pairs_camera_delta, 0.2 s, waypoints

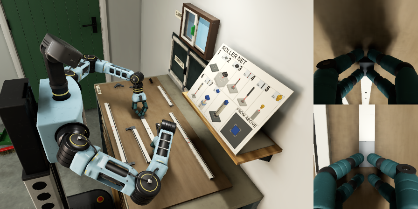R 12 233 1203, -16 58 80, 93 -18 32, 4, tips 19 -10 131, 19 10 131, -19 10 131, -19 -10 132. L -101 53 1435, 7 94 33, 93 -18 32, 4, tips 18 10 131, 19 -10 132, -19 -10 132, -19 9 132. Base. Camera 937, 6 -80 -60

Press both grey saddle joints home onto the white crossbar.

R: position x=+0 y=+2 z=+0 rotation rx=+0.5 ry=-0.4 rz=+0.3 grip=+1 thumb thumb_x=+0 thumb_y=+0 thumb_z=+0 index index_x=+0 index_y=+1 index_z=+1 middle middle_x=+0 middle_y=-1 middle_z=+0 ring ring_x=+0 ring_y=+0 ring_z=+0 | L: position x=-1 y=+1 z=+3 rotation rx=+0.6 ry=+0.2 rz=+0.5 grip=+1 thumb thumb_x=+0 thumb_y=+0 thumb_z=+0 index index_x=+0 index_y=+0 index_z=+0 middle middle_x=+0 middle_y=+1 middle_z=+0 ring ring_x=+0 ring_y=+3 ring_z=+0 | base forward=+0 left=+0 turn_left=+0.0
